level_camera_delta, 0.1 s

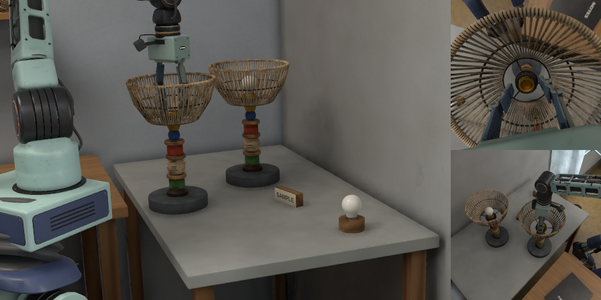R -149 346 1886, 1 100 -1, -76 1 65, 65. Base. Camera 1350, -1 24 97, 100 4 0

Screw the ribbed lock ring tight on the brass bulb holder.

R500501500500475500500 B500500500
